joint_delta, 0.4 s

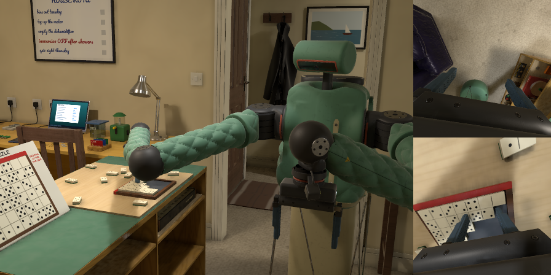R joints 82 25 99 127 100 91 -64, 125 -772 43, 0 0 -100, -100 -3 0, 60. L joints 78 21 -58 84 74 -116 56, 873 54 242, 0 0 -100, 0 -100 0, 110. Torso joints 560. Base. Camera 1747 164 652, -91 -35 -22, -36 93 1

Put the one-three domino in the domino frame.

R497521479517483523432479 L500500500501500500500500 T501 B500500500
